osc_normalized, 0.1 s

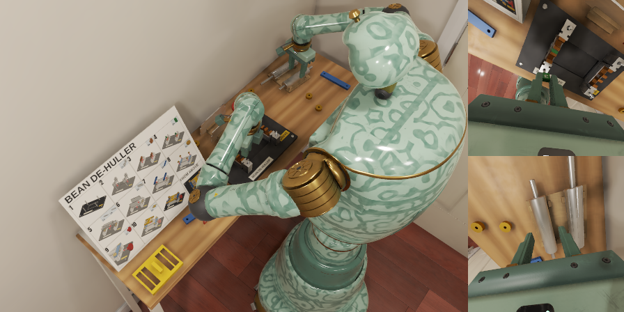R 457 -358 63, -1 -1 -100, 99 -16 0, 47. L 344 78 123, 1 0 -100, 26 -97 0, 15. Base. Camera -138 708 1286, 36 -42 -83, -76 -65 0

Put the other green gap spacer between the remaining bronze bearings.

[0.000, 0.000, 0.000, 0.000, 0.000, 0.000, 0.15, 0.047, -0.164, -0.001, -0.005, -0.006, -0.081, 0.76, 0.000, 0.000, 0.000]
